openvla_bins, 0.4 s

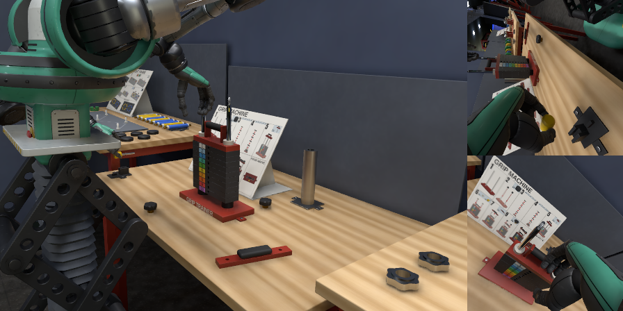R -120 -131 1169, -2 97 25, 80 -13 58, 36, tips 15 21 124, 21 73 125, 4 72 125, -12 73 121, -27 75 109. L -448 -3 1519, 50 64 58, -61 -22 76, 10, tips 15 -29 124, 15 -62 125, 7 -45 63, -10 -43 56, -22 -41 51. Base. Camera 483, 2 -97 -25

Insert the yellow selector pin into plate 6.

128 128 128 128 128 128 96 128 128 128 128 128 128 128 128 128 128 128 128 128 128 128 181 118 66 128 129 129 0 128 128 128 128 128 128 128 128 128 128 128 128 128 128 128 128 128 128
